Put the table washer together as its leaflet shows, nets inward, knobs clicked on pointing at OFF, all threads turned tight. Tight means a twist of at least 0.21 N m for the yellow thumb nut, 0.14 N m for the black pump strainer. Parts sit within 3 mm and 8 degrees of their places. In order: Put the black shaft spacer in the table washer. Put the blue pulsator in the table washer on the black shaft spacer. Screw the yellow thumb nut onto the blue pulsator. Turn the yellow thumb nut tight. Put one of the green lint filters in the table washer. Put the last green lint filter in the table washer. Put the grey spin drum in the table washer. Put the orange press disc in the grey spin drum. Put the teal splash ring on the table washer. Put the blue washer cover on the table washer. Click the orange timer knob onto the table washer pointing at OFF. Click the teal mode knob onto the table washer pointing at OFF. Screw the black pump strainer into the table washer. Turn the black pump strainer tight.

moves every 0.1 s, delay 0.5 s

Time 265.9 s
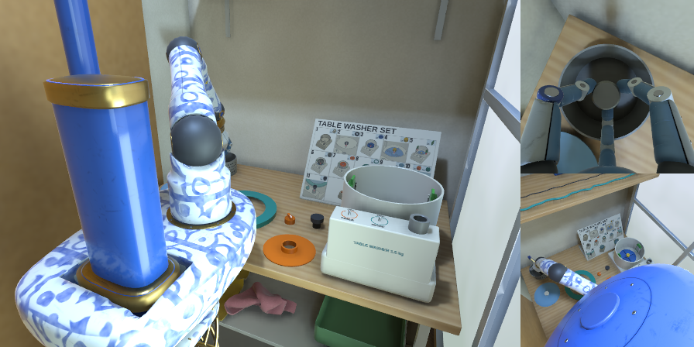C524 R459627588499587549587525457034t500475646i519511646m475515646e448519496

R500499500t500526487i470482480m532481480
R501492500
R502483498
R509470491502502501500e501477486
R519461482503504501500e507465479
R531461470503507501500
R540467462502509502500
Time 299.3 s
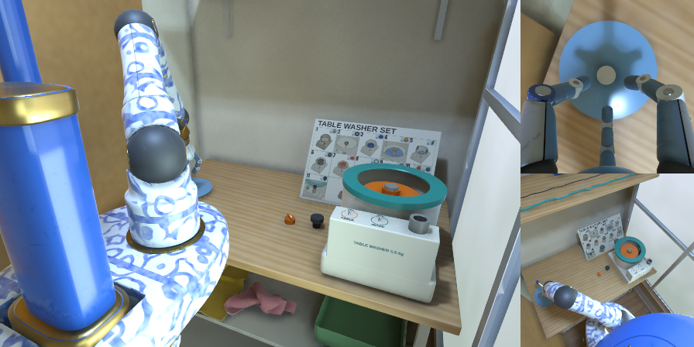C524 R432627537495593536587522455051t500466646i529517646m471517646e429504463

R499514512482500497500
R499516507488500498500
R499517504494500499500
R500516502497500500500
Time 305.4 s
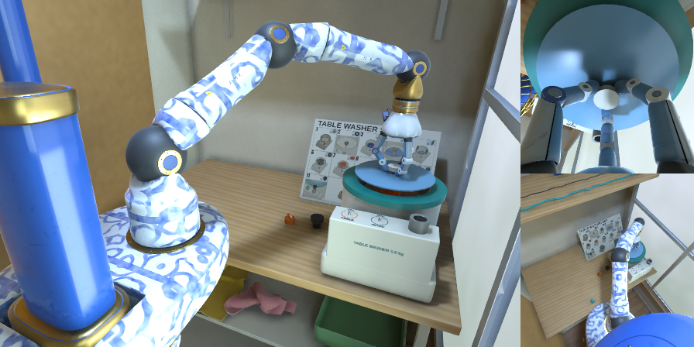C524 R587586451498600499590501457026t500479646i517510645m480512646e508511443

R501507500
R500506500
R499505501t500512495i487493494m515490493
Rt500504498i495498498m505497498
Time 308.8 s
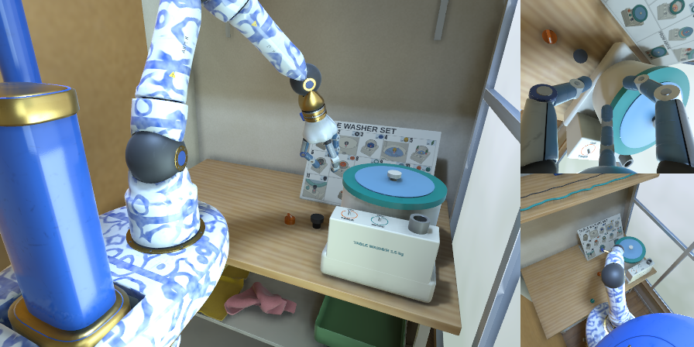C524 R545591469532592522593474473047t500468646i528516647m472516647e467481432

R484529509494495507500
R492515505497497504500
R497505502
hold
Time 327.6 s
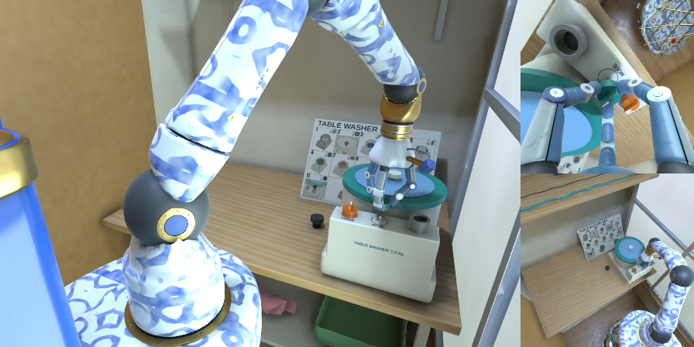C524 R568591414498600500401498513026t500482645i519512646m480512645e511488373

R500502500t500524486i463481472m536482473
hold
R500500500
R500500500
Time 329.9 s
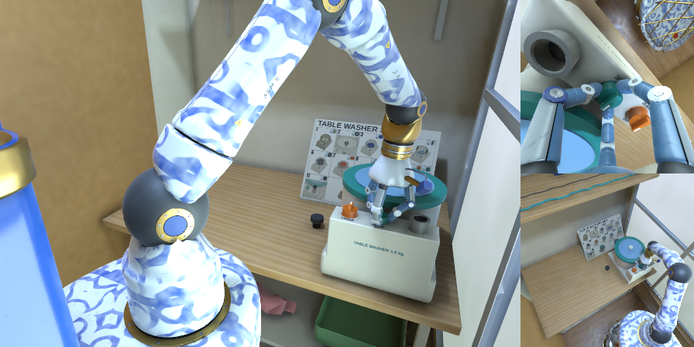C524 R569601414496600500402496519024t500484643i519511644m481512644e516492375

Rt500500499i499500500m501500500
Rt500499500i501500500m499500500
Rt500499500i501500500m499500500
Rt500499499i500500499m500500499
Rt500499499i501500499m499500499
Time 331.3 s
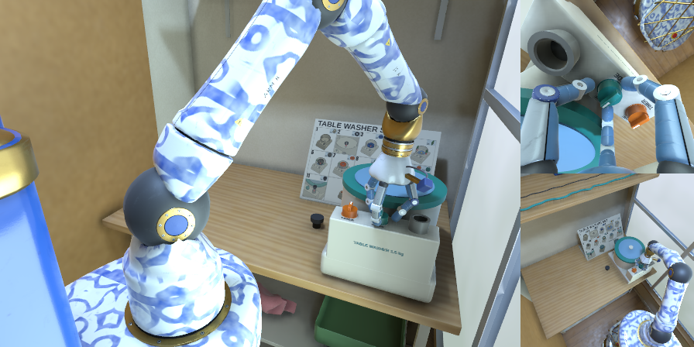C524 R569599414495600500402495519043t500471645i526515646m474516646e516492375

R500491500
R498481501501501500500t500497500i503502500m497501500
R490470507505505495500t500495500i505503500m496502500
R480465515509510491500
R466474527516518487500
R456491537521525485500
R453508543522527489500
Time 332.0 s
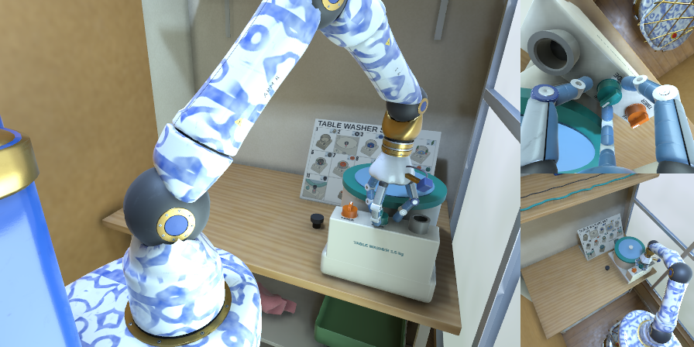C524 R569598414495600500402495519045t500469646i526515647m473515647e515491374

R455519546520527496500
R465530550517525503500
R475537552513523507500
R487545551509521510500
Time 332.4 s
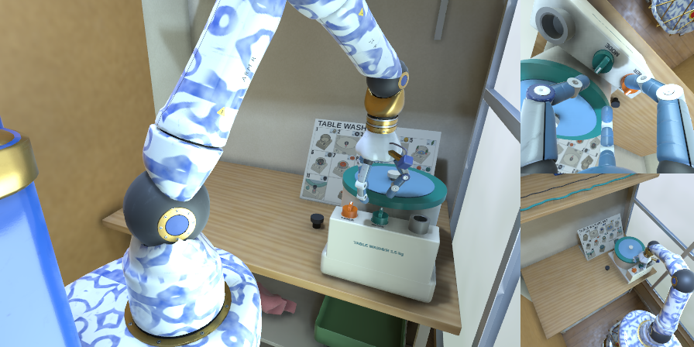C524 R561586421508599513406504533054t500465646i531518647m470517647e501482370

R496549548506519511500
R503550544504518512500
R505548539502516511500
R505537528500511508500
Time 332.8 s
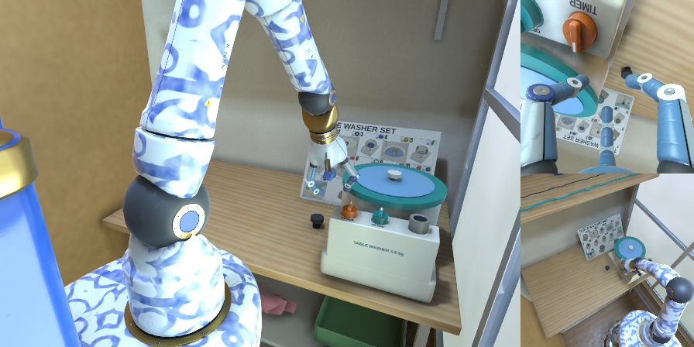C524 R544593441527591532426498567055t500464646i531518647m470517647e490480375

R504524517500507505500
R502511508500504503500
hold
hold
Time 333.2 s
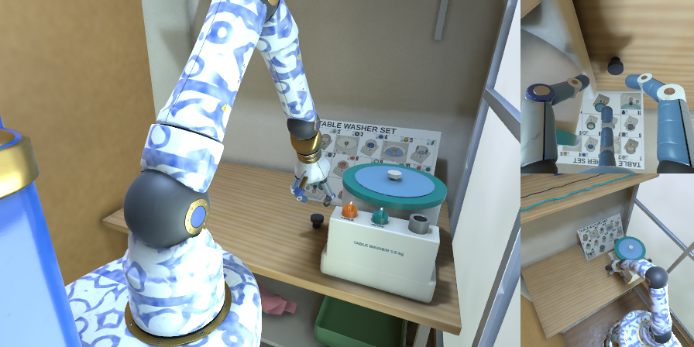C524 R541613461523591533450482585055t500464646i531518647m470517647e496492397

hold
R502502501498500502500
R503505504494500504500
R506508509489500507500
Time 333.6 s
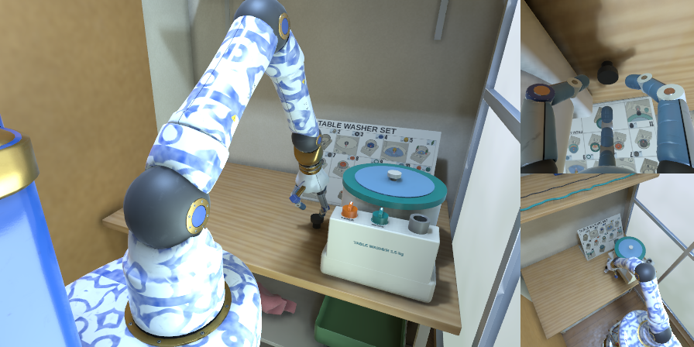C524 R542624469519593530463478590055t500464646i531518647m470517647e500502407

R507512512484500509500e505531523
R507514512483499510500e508539525
R506514510485499510500
R504515506489500507500
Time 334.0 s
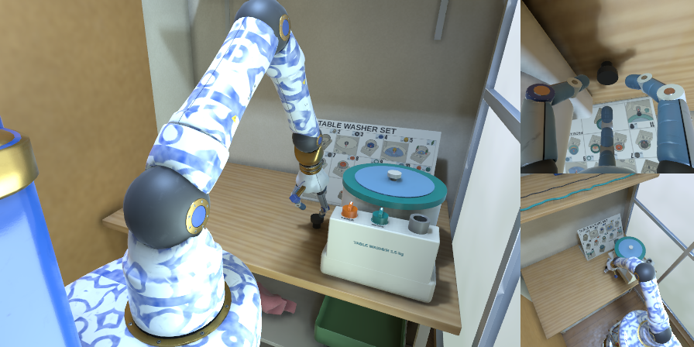C524 R542624470518594529463479591055t500464646i531518647m470517647e501503407

R503517503494500503500
R501516502498500501500
R500513501t500502500i497499500m503498500
R500508500t500505500i495497500m505497500
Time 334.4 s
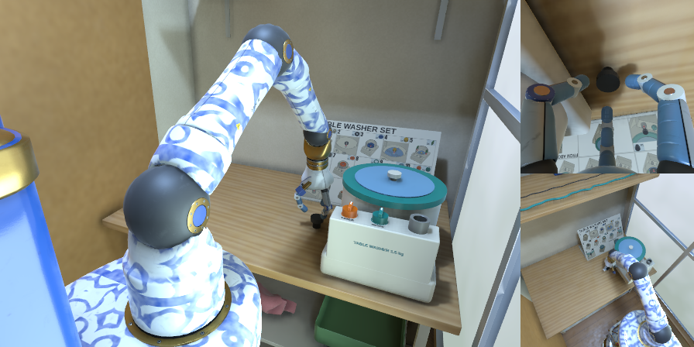C524 R544629473506599509465493593055t500464646i531518647m470517647e503515415

Rm505497500
Rt500505500i496497500m505497500
Rt500505500i495497500m505497500
Rt500505500m505497500
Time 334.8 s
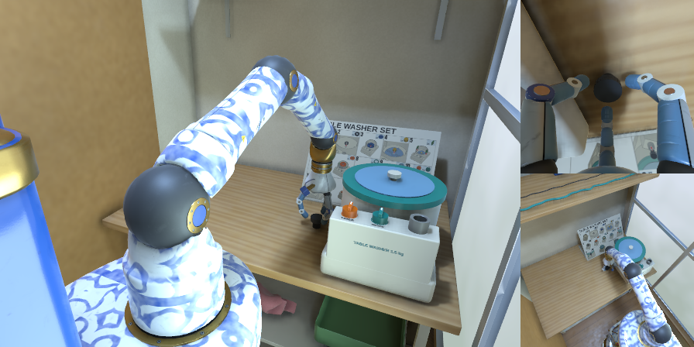C524 R545635475500600498465501593055t500464646i531518647m470517647e507527420

Rt500505500i495497500m505497500
Rt500502500i499500500m501500500
Rt500505498i492496497m508496496
R500499500t500511495i485491493m515492492
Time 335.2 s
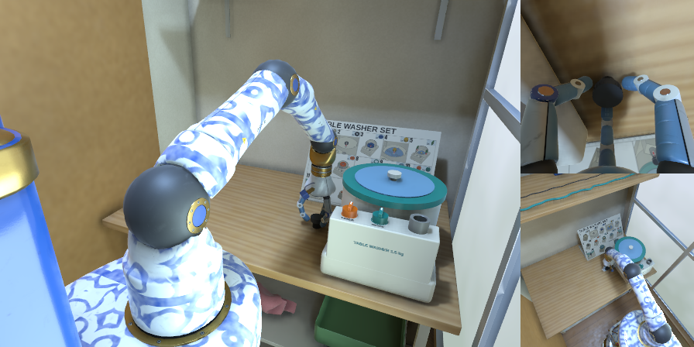C524 R545638475499600499465501594044t500469646i526515647m474514647e507528421

R500492499t500515494i480488490m521488489
R498483498501500499500m519489490
R494471494504499497500
R490460488507497494500t500514494m518490491
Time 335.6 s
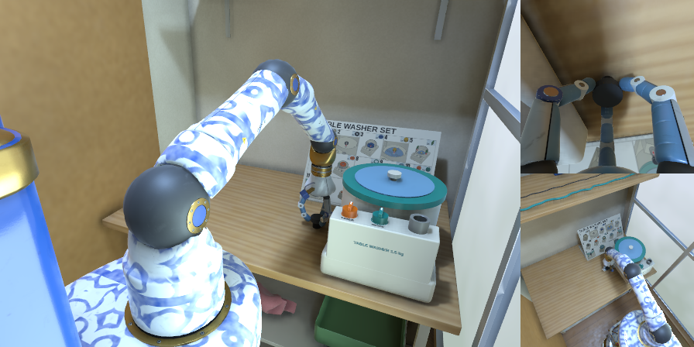C524 R545637475500600499465501594037t500473647i524514647m478513648e507528421

R489452477512493490500
R490450465515490486500
R492451457515488485500
R494453454512486486500
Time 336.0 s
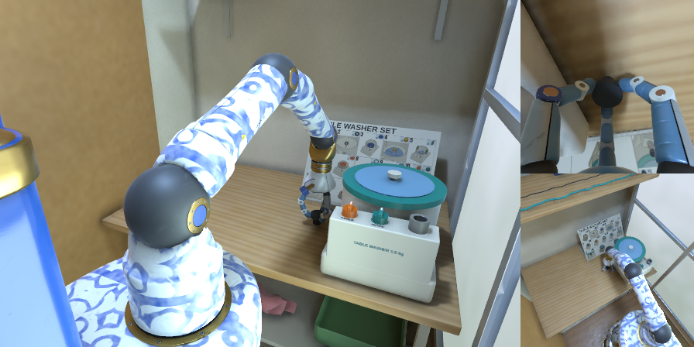C524 R545633474501600500465500594033t500475646i522513646m479511646e506525420

R497456453507486487500
R501457452502487488500
R507458453498486489500
R516460454495486491500
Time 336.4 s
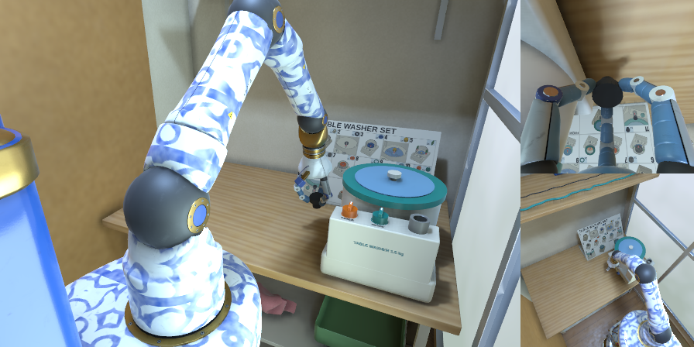C524 R541613464516597520453489588033t500475646i522513646m479511646e498500406

R529467457491486493500
R541473460488486495500
R549480463486485498500
R553486464485485501500
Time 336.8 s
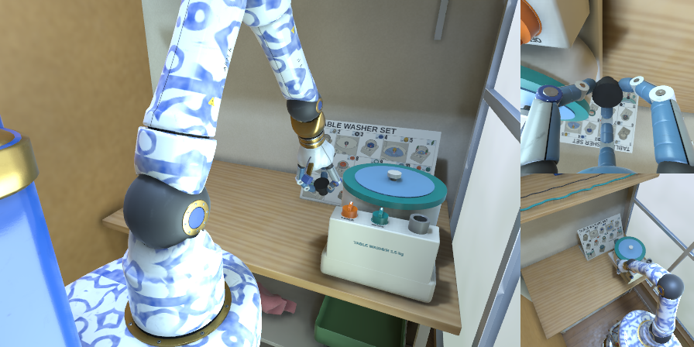C524 R541594445528590534435492575033t500475646i522513646m479511646e489481381

R554491465483485506500
R554496467482485511500e546519516
R551504469482486514500
R543512474484487515500
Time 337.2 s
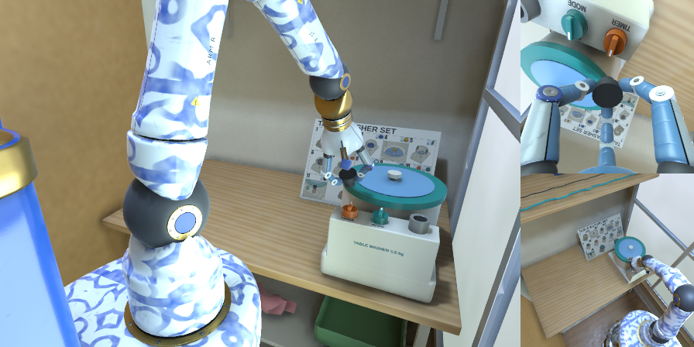C524 R554580427529591529420507560033t500475646i522513646m479511646e485476365

R528516483489492512500
R514516492494496506500
R504509497
R500503499
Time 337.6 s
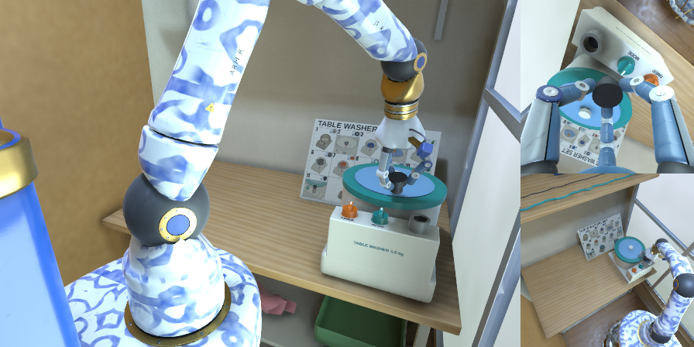C524 R576577412513598512408508538033t500475646i522513646m479511646e499481368

hold
hold
R500504501
R500509501499500500500
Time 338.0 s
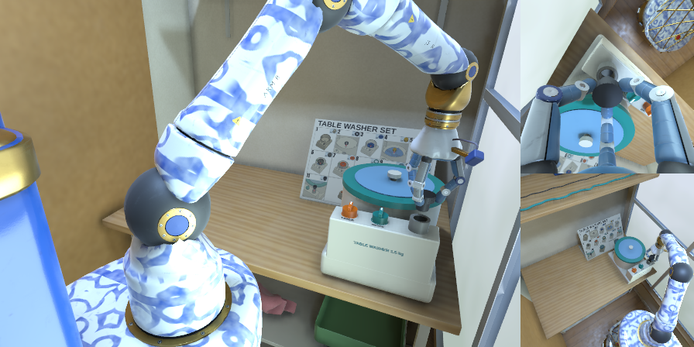C524 R586583406498600499404498527033t500475646i522513646m479511646e517492374

R500511500
R500509500
R500507500
R500506500
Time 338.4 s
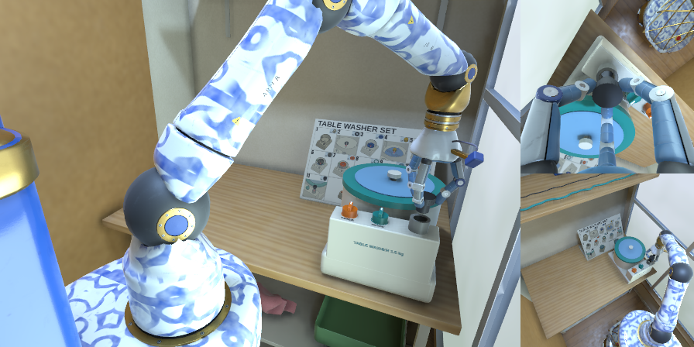C524 R586584406498600499404499527033t500475646i522513646m479511646e517493374

R500504500
Ri481488490m518491492
hold
hold
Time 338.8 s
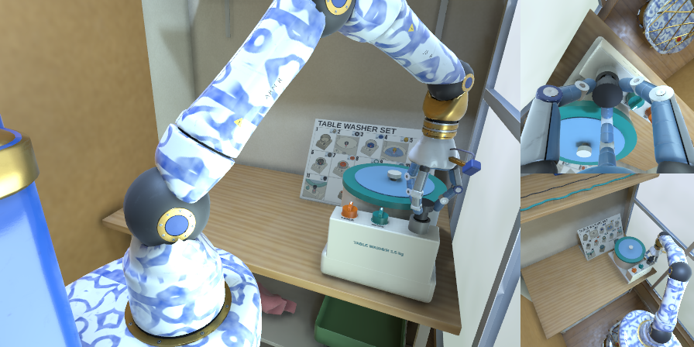C524 R586588406498600498404499527033t500475646i522513646m479511646e518494375

R500503500
R500506500
R500507500
R500507500500502500500
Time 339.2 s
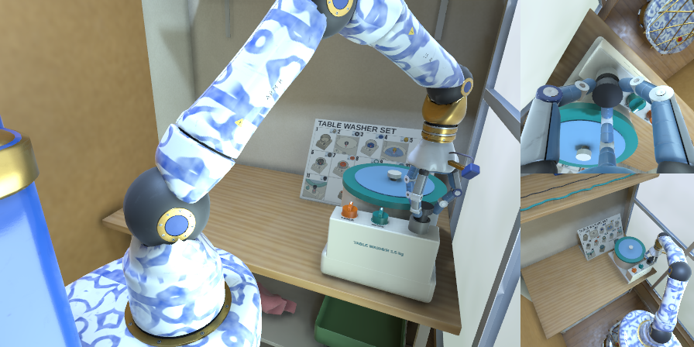C524 R586590406498600498404499527033t500475646i522513646m479512646e519494375

R500504500500514500500
R500501500500528500500
R500501500500542500500
R500501500500552500500
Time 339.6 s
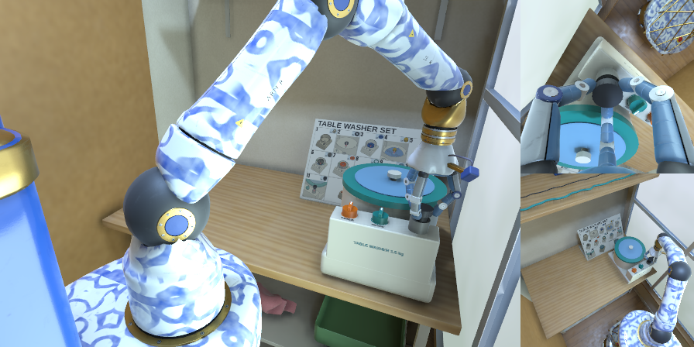C524 R586591406498600498404499527033t500475646i522513646m479512646e519495375

R501500499500556500500
R501501499500557500500
R500501499500557500500
R500501499500557501500
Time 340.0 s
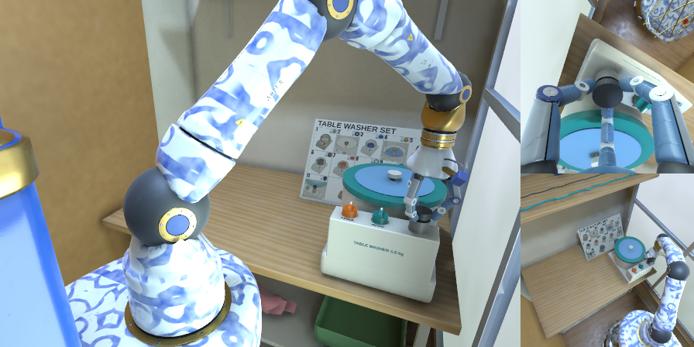C524 R586593406498600498415499553033t500475646i522513646m480512646e519495376

R500501499500557501500
R500501499500557500500e493502514
R499501499500557500500m517489492
R499501499500557500500
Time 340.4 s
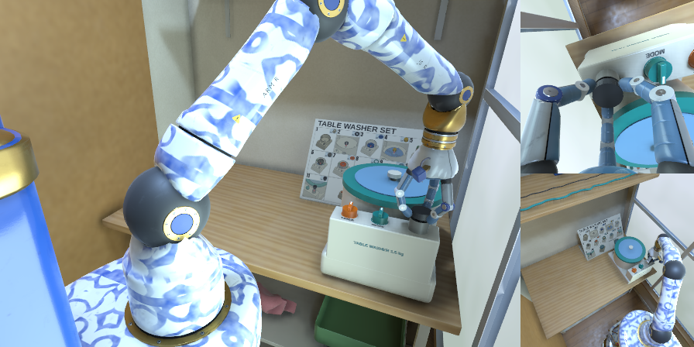C524 R586593406498600499480500598033t500475646i523512646m480512646e518496380

R499501499500557500500
R499501500500557500500
R499501500500557501500
R499501500500557501500
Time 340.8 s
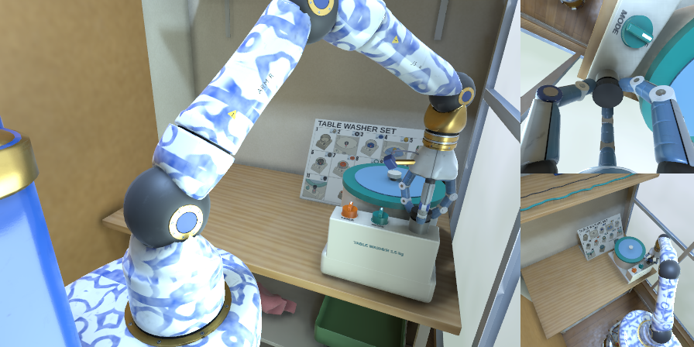C524 R586593405498600500559501581033t500475646i523512646m480512646e515496385

R499501500500557500500
R499501500500557500500e492507517
R499501500500557500500
R499501501500557500500
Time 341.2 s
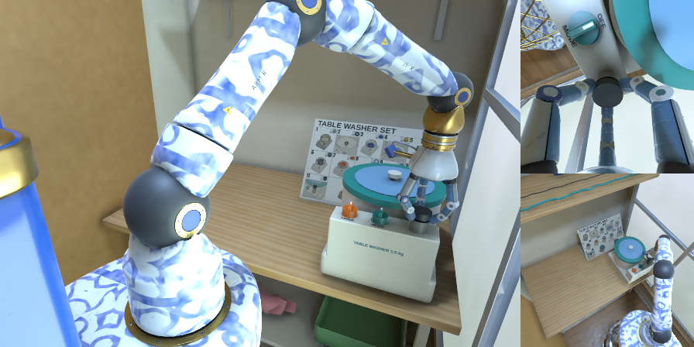C524 R586593405499600501599501511033t500475646i522513646m480512646e513497390

R500501501500557500500
R500501501500555500500
R500501501500548500500
R500501500500537500500
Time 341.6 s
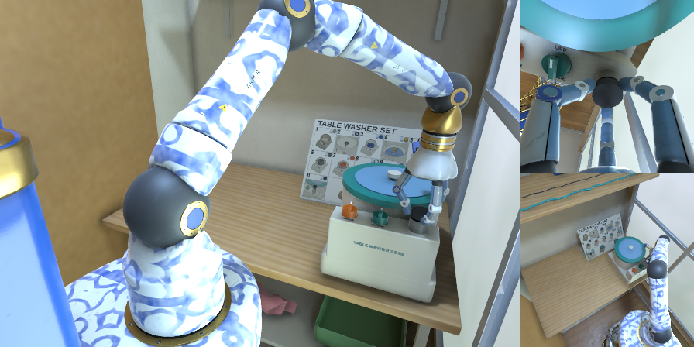C524 R585593405500600501575500434033t500475646i523512646m480512646e510500396

R500500500500521500500
hold
hold
hold
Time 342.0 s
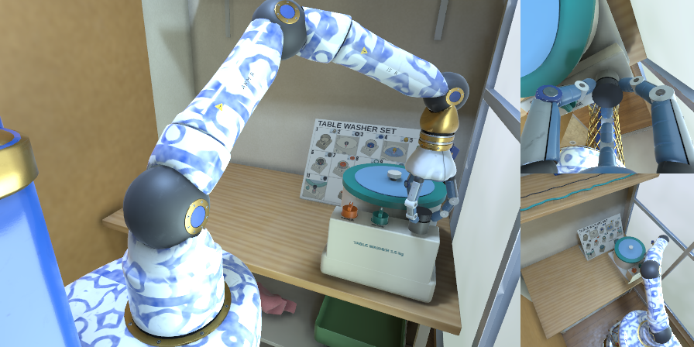C524 R585593406501600500503500400033t500474646i523512646m480511646e508503403

hold
R500501500
hold
hold
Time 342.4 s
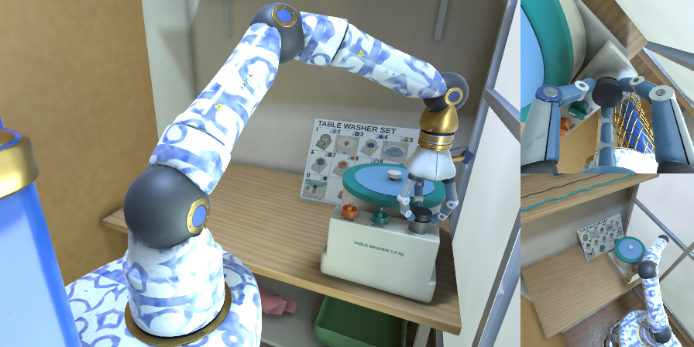C524 R585593406501600499477499403033t500474646i522512646m480511646e507505405

R500501500500500501500t500507498i490494496m509495497
R500501500500500502500t500499500i499500500m501500500
Ri501500500m499500500
R500501500500498501500t500499500i501501500m499501500
R500501500500486500500t500498500i502501500m498501500
R500501499500472500500t500498500i502501500m498501500
R500500499500458500500t500494500i505503500m493505500e502494492
R500500499501449500500t500496500m494504500
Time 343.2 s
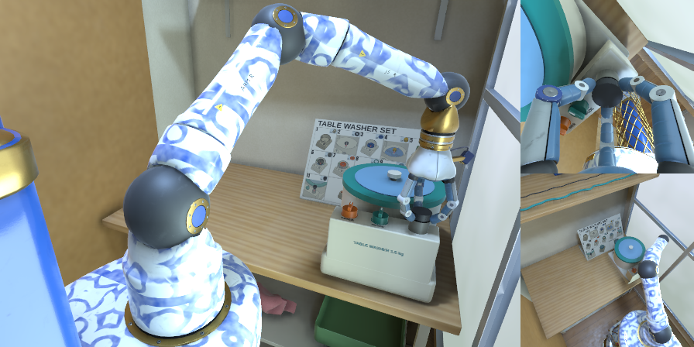C524 R585593406499600499478499403035t500474646i523513646m479512647e508505405

R500500500501444500500
R501499499500443500500t500499500i501501500
R501499499500443500500
R501500500500443500500
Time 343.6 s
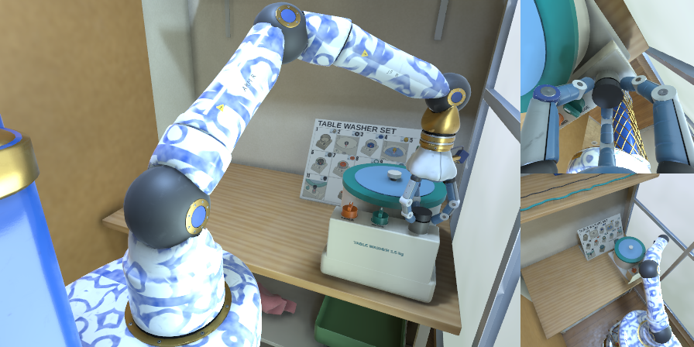C524 R585593406499600499498499400040t500471646i525514647m477513647e508505403

R500500500500443500500
R500499500500443500500
R501500500501443500500e504496489
R501500500501443500500
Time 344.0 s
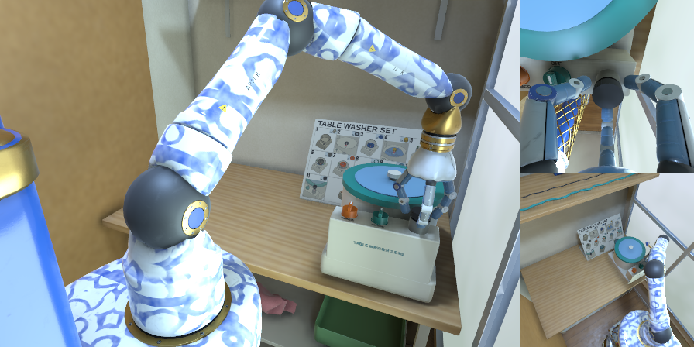C524 R585593405499600499569500427050t500467646i529516647m471517647e510501398

R500500501500443500500
R500499501500443500500
R501499501500444500500
R501500500500444500500
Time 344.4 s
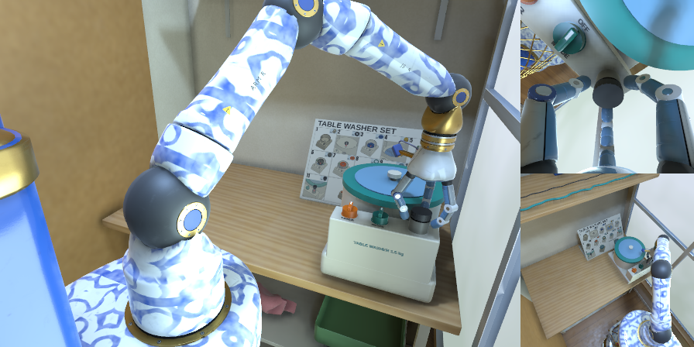C524 R585593405499600499600501502050t500467646i529517647m471517647e512498392

R500500500500443500500
R499500501500443500500
R499499501500443500500
R500499501500443500500
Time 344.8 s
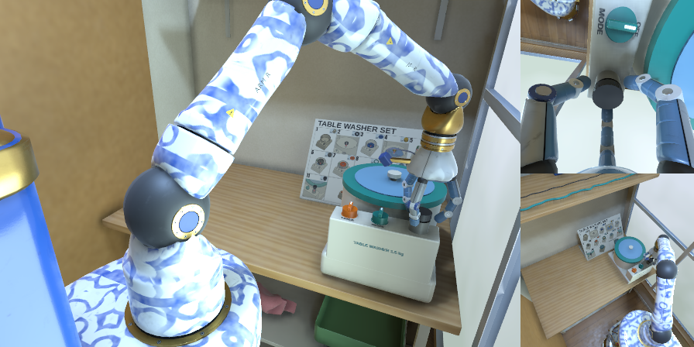C524 R586594405499600499565502576050t500467646i529517647m471517647e514497387

R500500500501443500500
R499500500501445500500t500502500i497499500m503498500
R499500500500453500500t500504500i495498500m505497500
R499500501500463499500t500504500i496497500
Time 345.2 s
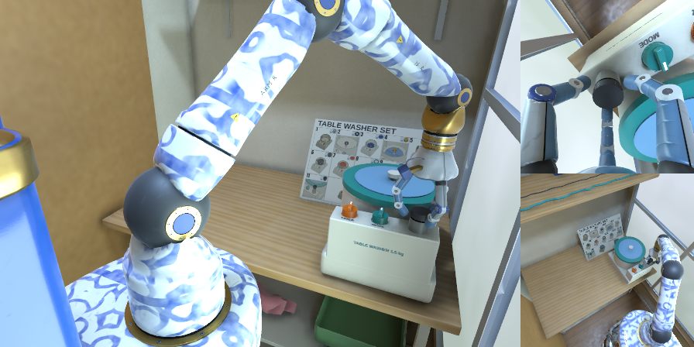C524 R586594405498600499488501599050t500467646i529517647m471517647e517496382

R500500501500479500500t500504500i496497500m505497500
R500499500500492500500t500504500i496497500m505497500
Rt500504500i495498500m505497500
Rt500504501i499500500m505497500
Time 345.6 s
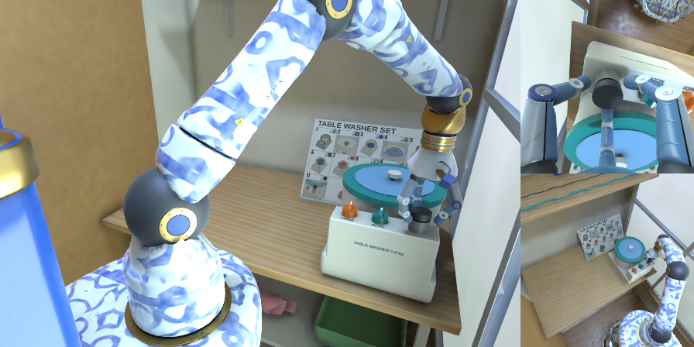C524 R586594406498600499419499558050t500467646i529517647m471516647e519495376

Rt500502499i496497498m504498498
R500500500500503500500t500508497i489493495m512494495
R500501499500515500500t500511495i485491493m515491492
R500500499500528500500m514492493
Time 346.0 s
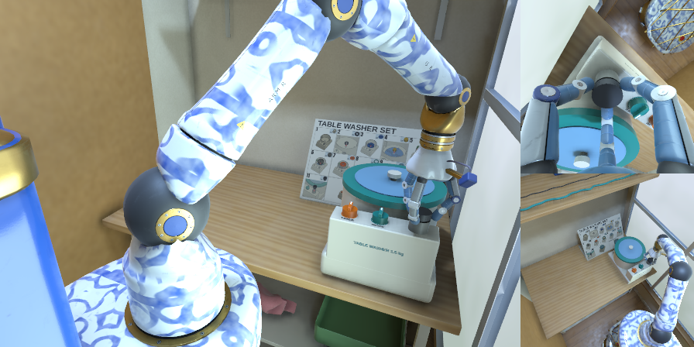C524 R585594406498600499404499527038t500472646i524514647m477513647e520495374

R500500500500542500500t500510496m513491493e495500512
R501500499500552500500t500511495i484491493m515490492
R500500499500556500500t500513495i482490492m517489491
R500500499500557500500t500514494i480489491m519488490
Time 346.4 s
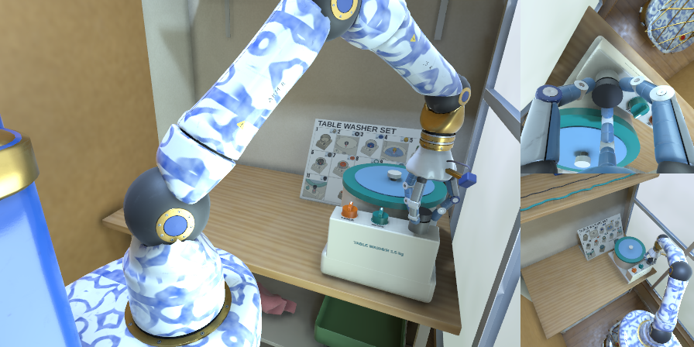C524 R585594406499600499405499530035t500474646i523513647m480512647e520495374

R500500499500557500500i481489491
R500500499500557501500
R500500498500557501500
R500500498500557500500
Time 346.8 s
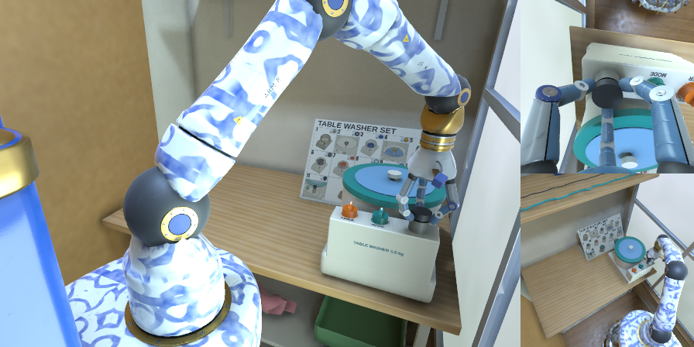C524 R586594406499600499442500582034t500474646i522513646m480512647e518495378

R499500499500557500500
R499500499500557500500e493504516
R499500499500557500500
R499500499500557500500
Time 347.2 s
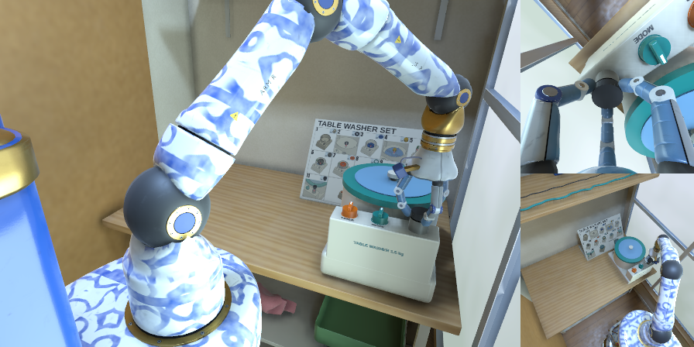C524 R586594406498600499521501598033t500474646i522513646m480512647e516496383

R499500499500557501500
R499500499500557501500
R499500499500557500500
R499500500499557500500
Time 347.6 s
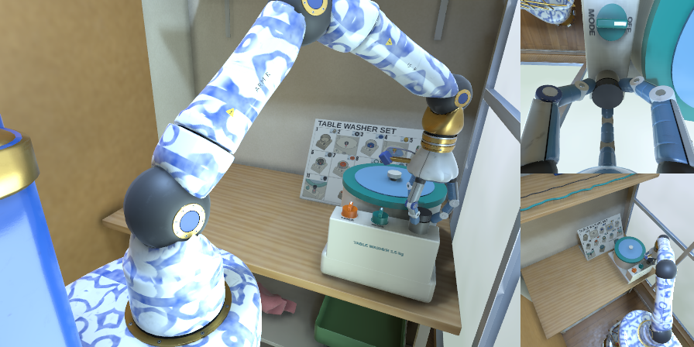C524 R586594405499600500587501550033t500474646i522513646m480512647e514497388

R499500500500557500500
R499500500500557500500e494510516
R499500500500556500500
R499500501500555501500
